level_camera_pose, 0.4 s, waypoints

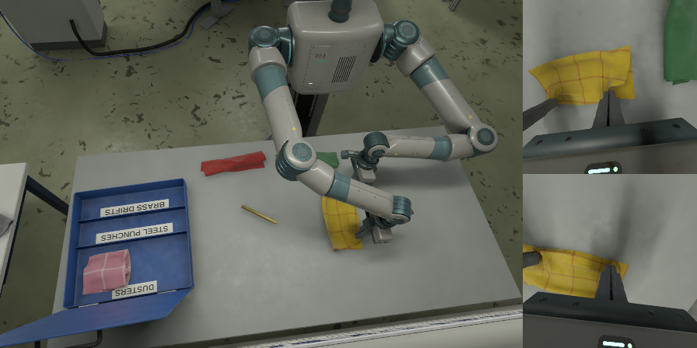R 400 1134 331, -14 99 -1, 12 1 -99, 2. L 384 1131 504, -9 97 -22, -5 21 98, 2. Base. Camera 2045, 3 89 45, 100 -4 0
R600784333486599499512501401002 L596783376491597478495521598002 B500500500

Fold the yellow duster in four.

R601787333486599499512500401000 L597786376491597478495521598000
